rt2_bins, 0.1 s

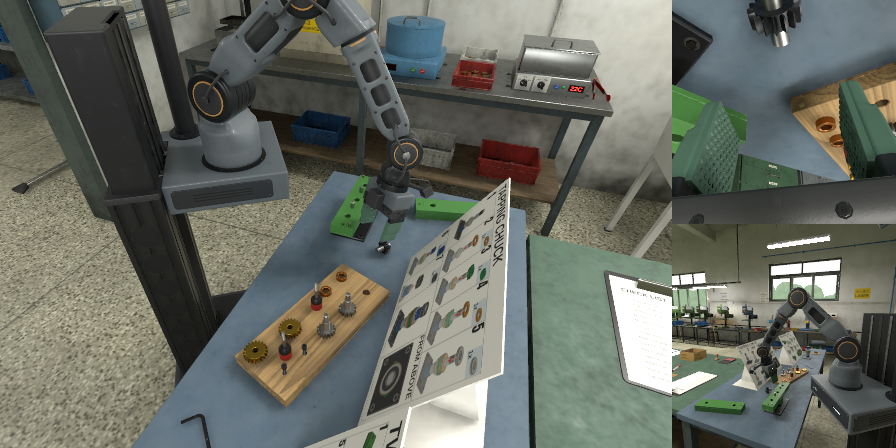R 353 -270 93, -25 -9 -96, 32 -95 0, 66. Base. Camera 80 -898 645, 21 75 -63, 97 -26 1

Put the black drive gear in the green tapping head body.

0 131 129 126 128 128 128 107 128 128 128
